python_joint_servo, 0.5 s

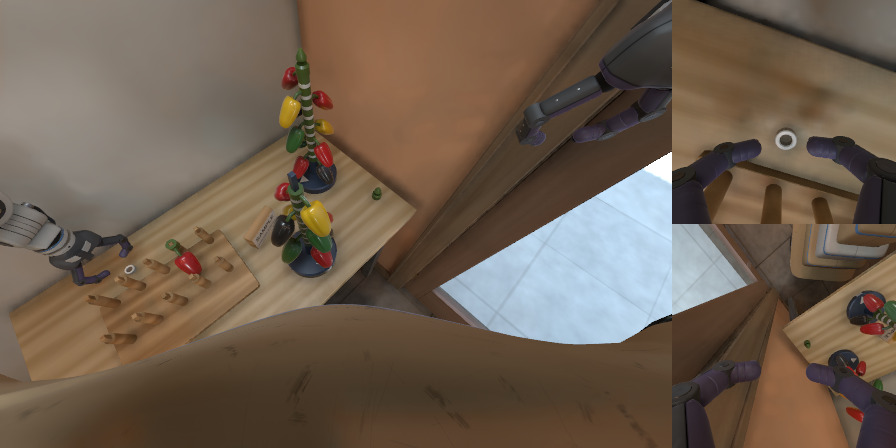R joints 159 44 -117 134 -74 41 84, 287 -279 1218, 15 0 -99, -4 100 0, 39, tips 0 -28 130, 0 27 131. L joints 80 66 -126 74 -44 8 -107, 304 563 816, 0 0 -100, 87 -49 0, 40, tips 0 28 130, 0 -28 131. Torso joints 588. Base. Camera 79 -2 1437, 45 -3 -89, -6 -100 0
right.servo_j([2.767, 0.765, -2.039, 2.330, -1.283, 0.715, 1.460])
right.gripper.move(0.039)
right.move_thumb(0.000, -0.028, 0.130)
right.move_index(0.000, 0.027, 0.131)
left.servo_j([1.389, 1.155, -2.201, 1.286, -0.772, 0.131, -1.873])
left.gripper.move(0.040)
left.move_thumb(0.000, 0.028, 0.130)
left.move_index(0.000, -0.028, 0.131)
torso.move(0.588)
base.move(0.000, 0.000, 0.000)

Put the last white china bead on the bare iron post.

right.move_index(0.000, 0.028, 0.131)
left.servo_j([1.389, 1.153, -2.199, 1.291, -0.772, 0.127, -1.868])
left.gripper.move(0.039)
